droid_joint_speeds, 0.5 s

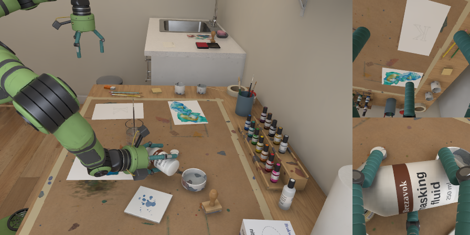R joints 36 96 -99 115 -58 -54 -66, 399 -503 71, 92 -22 -32, -1 -84 55, 74. L joints 107 9 -86 86 106 -98 79, 441 -30 293, 0 0 -100, 0 100 0, 102. Torso joints 690. Camera -114 -975 622, 66 56 -50, 67 -74 4

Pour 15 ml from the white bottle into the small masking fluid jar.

[0.00, 0.00, 0.00, 0.00, 0.00, 0.00, 0.00, 0.29, 0.00, 0.00, 0.00, 0.00, 0.00, 0.00, 0.00, 0.00, 0.000]
